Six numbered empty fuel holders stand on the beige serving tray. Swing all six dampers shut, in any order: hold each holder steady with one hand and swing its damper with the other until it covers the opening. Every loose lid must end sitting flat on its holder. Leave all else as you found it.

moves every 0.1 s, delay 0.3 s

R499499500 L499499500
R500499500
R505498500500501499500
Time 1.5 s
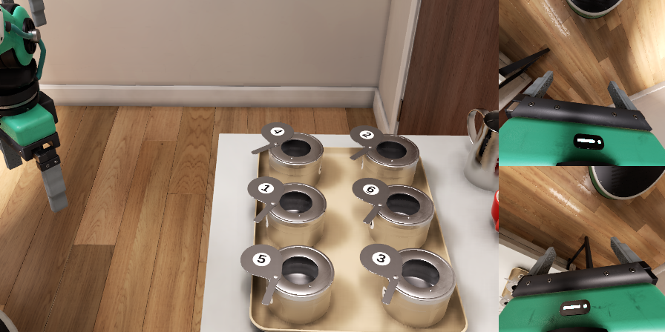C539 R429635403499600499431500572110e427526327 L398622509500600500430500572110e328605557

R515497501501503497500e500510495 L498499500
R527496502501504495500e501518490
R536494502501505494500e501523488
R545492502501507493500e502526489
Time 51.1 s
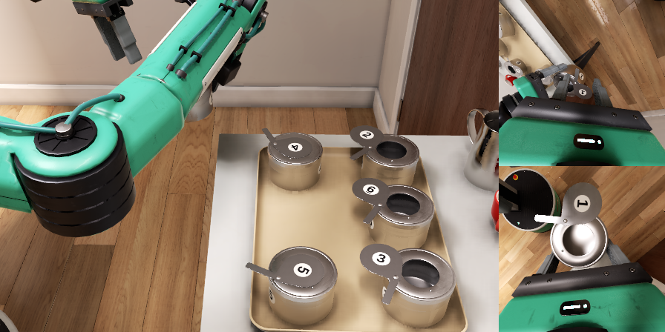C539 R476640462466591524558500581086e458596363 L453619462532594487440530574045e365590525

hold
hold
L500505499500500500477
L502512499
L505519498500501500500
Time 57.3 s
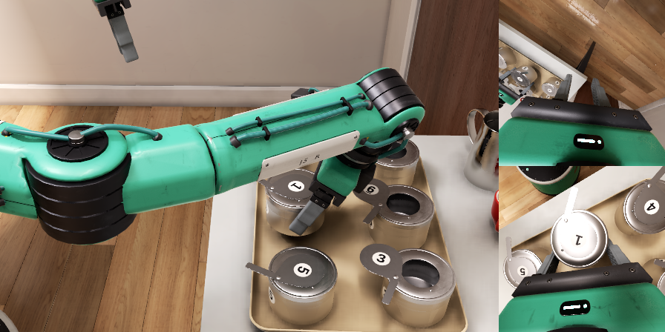C539 R521657413460590513532500595086e458601365 L453619464525596487462522590040e365585524

R498498500500500500518 L498499498498493498500
hold
hold
hold
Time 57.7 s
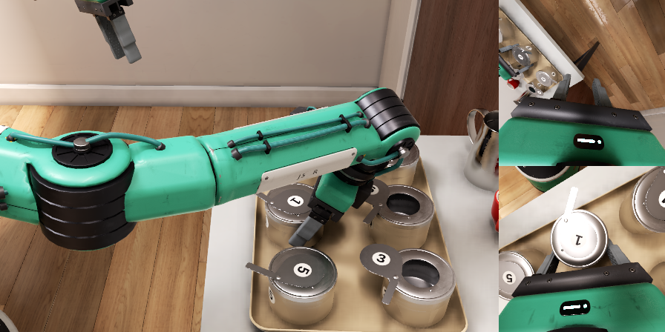C539 R521662413460591513532500595086e458603365 L453619462531594487442529576044e364586525

hold
hold
R497499500500499498500
R496500500499497496500
R493501500498495493500e498495490
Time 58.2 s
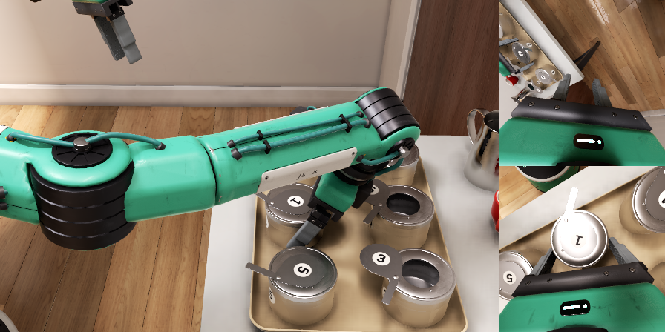C539 R521662413460591513532500595104e458603365 L453619462532594487441530575044e364586526

R491502502497494490500
R489503501497492487500
R487504501497490485500
R487504501497489484500
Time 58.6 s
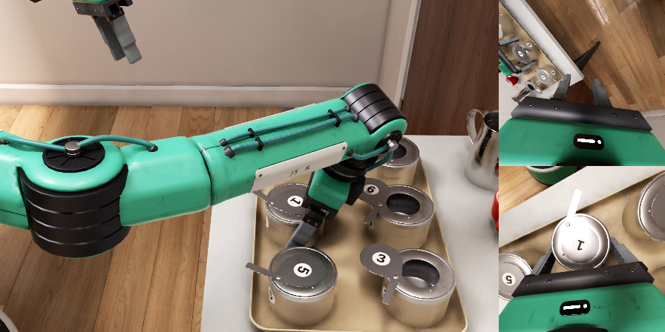C539 R519663413466594509526500597104e457602361 L453619462532594487441530575044e364586526

R488504501498490485500
R488502502499492487500
R488501502500494490500 L499499500
R486500501500496495500
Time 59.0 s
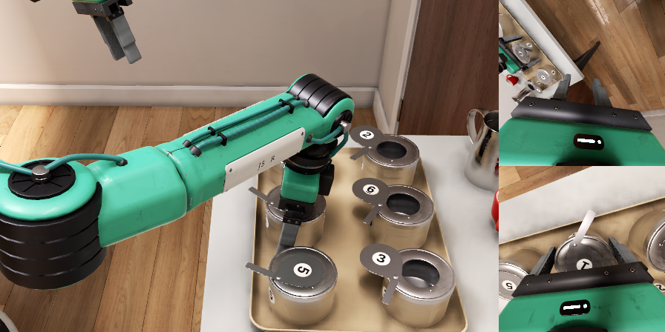C539 R514666413488599501511501599104e453600350 L453619462532594487441530575044e364587526

R484500500
R481499501500500500500
R479499501
R473499501
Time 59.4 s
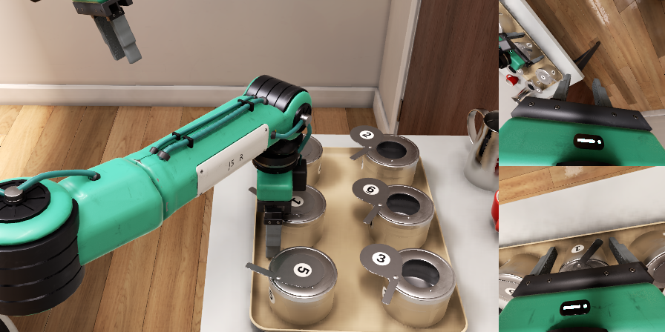C539 R509667414500600500503500600104e450600343 L453619462532594487441530575044e364587525

R468499501
R466499501
R467499501
R467499501
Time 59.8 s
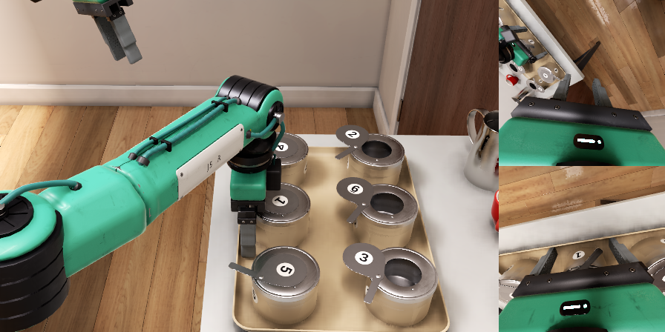C539 R499667414500600500504500600104e447600338 L453619462532594487441530575044e364587525

R468499501e494496491
R472499501
R477499501
R483500500
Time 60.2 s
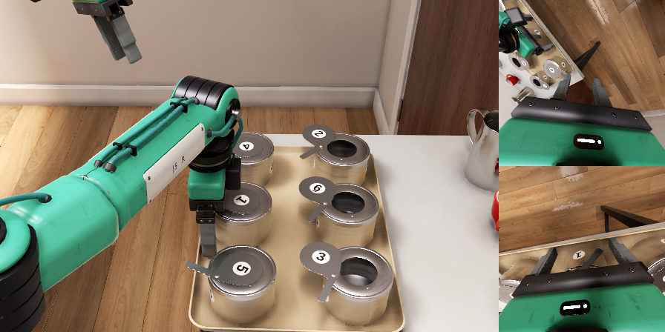C539 R485667415500600500504500600104e443600333 L453619462532594487441530575044e364587526

R489499500
R494499500
R497498500
R501497500
